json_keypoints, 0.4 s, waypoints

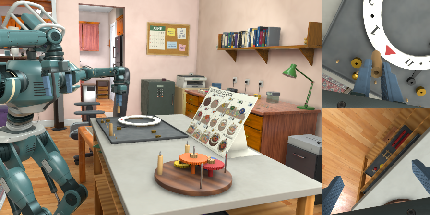R 363 -199 283, 12 0 -99, 0 100 0, 110. L 246 475 125, 0 0 -100, 89 -45 0, 16. Base. Camera 1135 -1087 424, -35 92 -17, 93 36 3
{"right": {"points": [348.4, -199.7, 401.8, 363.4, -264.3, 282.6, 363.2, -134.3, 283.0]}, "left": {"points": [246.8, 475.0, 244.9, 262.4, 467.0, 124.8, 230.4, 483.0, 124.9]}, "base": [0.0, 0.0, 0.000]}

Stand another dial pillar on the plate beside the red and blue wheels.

{"right": {"points": [348.6, -199.6, 401.8, 363.5, -264.3, 282.6, 363.3, -134.3, 283.0]}, "left": {"points": [400.0, 480.7, 269.7, 408.8, 476.2, 149.7, 390.7, 484.7, 149.7]}, "base": [0.1, -0.1, 0.000]}
